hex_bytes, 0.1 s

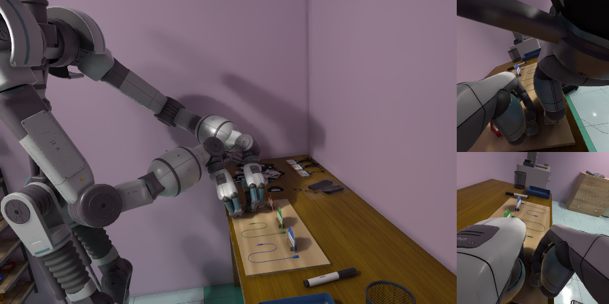R 0 529 1010, 33 94 6, -1 7 -100, 0, tips 21 51 131, 28 65 134, 9 55 88. L 38 526 1020, -14 96 -24, -34 18 92, 0, tips 23 -48 133, 28 -64 136, 9 -55 88. Base. Camera 535, -2 28 96, 100 8 0

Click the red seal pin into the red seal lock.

8067F4802800800800FFF80C8008008008008008008007F1800800800800800800FFF800800800800800800800800800800800800
